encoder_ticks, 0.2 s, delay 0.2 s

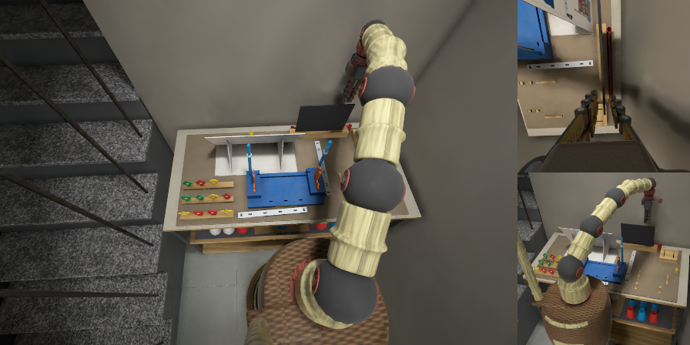R joints 23 57 8 43 0 71 -108, 785 -324 293, -1 0 -100, 100 -9 -1, 24. Torso joints 322. Base. Camera 48 178 1036, 47 -6 -88, -14 -99 0
2313,2700,2140,2539,2047,2860,819,24,322,0,0,2048

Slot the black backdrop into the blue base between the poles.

2313,2699,2145,2543,2048,2849,820,24,322,0,0,2048
